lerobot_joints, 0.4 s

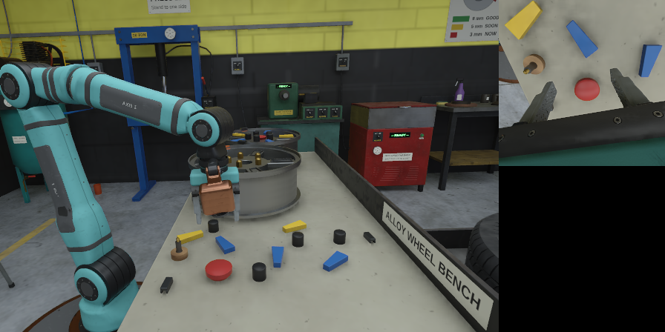R joints 79 -17 123 1 75 64, 141 -398 113, 1 1 -100, 59 -81 0, 81. Base. Camera -382 -809 435, 82 49 -28, 51 -86 -3
{"j1.pos": 79.1, "j2.pos": -17.4, "j3.pos": 123.0, "j4.pos": 0.9, "j5.pos": 74.6, "j6.pos": 64.4, "grip.pos": 74, "forward.pos": 0.0, "left.pos": 0.0, "turn_left.pos": 0.0}

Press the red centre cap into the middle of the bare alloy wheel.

{"j1.pos": 87.5, "j2.pos": -13.6, "j3.pos": 124.7, "j4.pos": 0.2, "j5.pos": 68.9, "j6.pos": 56.1, "grip.pos": 74, "forward.pos": 0.0, "left.pos": 0.0, "turn_left.pos": 0.0}
